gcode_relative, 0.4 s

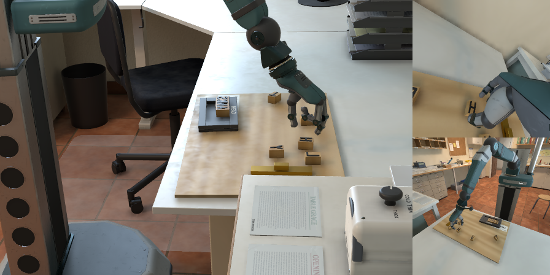R 644 -261 66, -4 12 -99, 84 -54 -10, 27, tips 15 18 124, 15 77 126, 7 44 74. Base. Camera 452 -1701 732, -2 90 -43, 100 1 -4

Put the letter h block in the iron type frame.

G91 G1 X0.9 Y3.3 Z-1.1 A-12.0 B3.2 C18.1 S27.7
